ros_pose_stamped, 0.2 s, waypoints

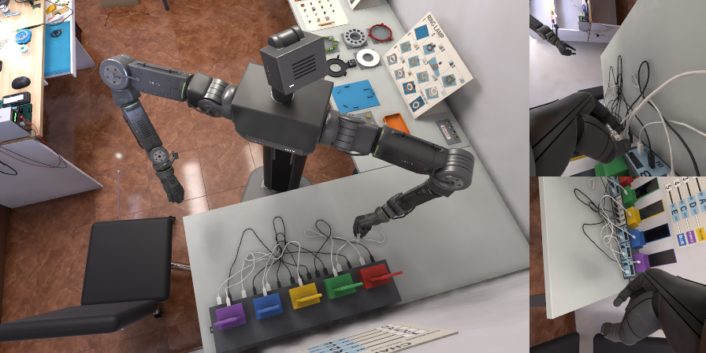R 336 -340 966, 39 -18 -90, 42 91 0, 15, tips 13 20 105, 13 59 105, 6 37 62, -8 34 55, -18 33 50. L 247 395 898, 70 4 -71, -5 100 0, 2, tips 13 -29 104, 14 -49 105, 6 -38 53, -9 -35 47, -18 -35 43. Base. Camera 585 119 2103, -36 -12 -93, -30 95 -1
right_pose: {position: {x: 0.3363, y: -0.3399, z: 0.9663}, orientation: {x: 0.211, y: 0.952, z: -0.046, w: 0.215}}
right_gripper: {position: 0.0154}
right_thumb: {thumb_x: 0.0129, thumb_y: 0.0197, thumb_z: 0.1047}
right_index: {index_x: 0.0128, index_y: 0.0589, index_z: 0.1050}
right_middle: {middle_x: 0.0056, middle_y: 0.0366, middle_z: 0.0620}
right_ring: {ring_x: -0.0080, ring_y: 0.0336, ring_z: 0.0551}
right_little: {little_x: -0.0180, little_y: 0.0332, little_z: 0.0496}
left_pose: {position: {x: 0.2474, y: 0.3950, z: 0.8983}, orientation: {x: -0.023, y: 0.925, z: 0.010, w: 0.379}}
left_gripper: {position: 0.0023}
left_thumb: {thumb_x: 0.0130, thumb_y: -0.0289, thumb_z: 0.1038}
left_index: {index_x: 0.0138, index_y: -0.0495, index_z: 0.1054}
left_middle: {middle_x: 0.0056, middle_y: -0.0381, middle_z: 0.0527}
left_ring: {ring_x: -0.0088, ring_y: -0.0354, ring_z: 0.0471}
left_little: {little_x: -0.0184, little_y: -0.0354, little_z: 0.0427}
base: {forward: 0.0000, left: 0.0000, turn_left: 0.000}

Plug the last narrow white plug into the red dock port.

right_pose: {position: {x: 0.3371, y: -0.3401, z: 0.9661}, orientation: {x: 0.216, y: 0.951, z: -0.045, w: 0.216}}
right_thumb: {thumb_x: 0.0131, thumb_y: 0.0199, thumb_z: 0.1040}
right_index: {index_x: 0.0128, index_y: 0.0586, index_z: 0.1050}
right_middle: {middle_x: 0.0055, middle_y: 0.0365, middle_z: 0.0614}
right_ring: {ring_x: -0.0080, ring_y: 0.0336, ring_z: 0.0547}
right_little: {little_x: -0.0176, little_y: 0.0333, little_z: 0.0489}
left_pose: {position: {x: 0.2748, y: 0.4219, z: 0.9079}, orientation: {x: -0.156, y: 0.911, z: 0.064, w: 0.377}}
left_gripper: {position: 0.0000}
left_thumb: {thumb_x: 0.0141, thumb_y: -0.0399, thumb_z: 0.1000}
left_index: {index_x: 0.0154, index_y: -0.0390, index_z: 0.1016}
left_middle: {middle_x: 0.0056, middle_y: -0.0381, middle_z: 0.0526}
left_ring: {ring_x: -0.0080, ring_y: -0.0348, ring_z: 0.0485}
left_little: {little_x: -0.0180, little_y: -0.0350, little_z: 0.0429}
